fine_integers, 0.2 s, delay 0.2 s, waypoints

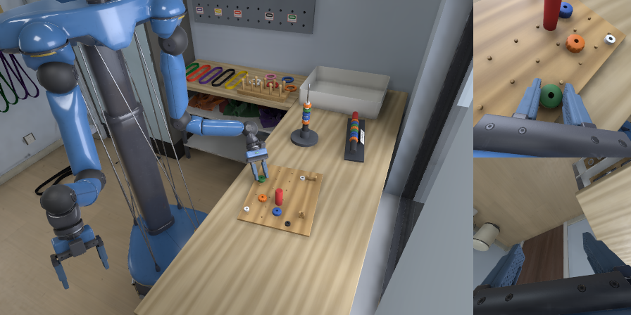R 548 -417 241, 35 -15 -93, 3 99 -15, 94. L 428 345 34, 65 -29 -71, -41 -91 0, 36. Base. Camera 1205 -366 1003, -62 47 -63, 64 77 -6
54810,-41713,24134,18,27773,-2126,9400,42822,34483,3432,27054,-5748,11186,3552,0,0,0

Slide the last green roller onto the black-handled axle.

54824,-41709,24127,17,27774,-2126,9400,42785,34675,5402,27049,-5742,11183,2612,-28,10,0
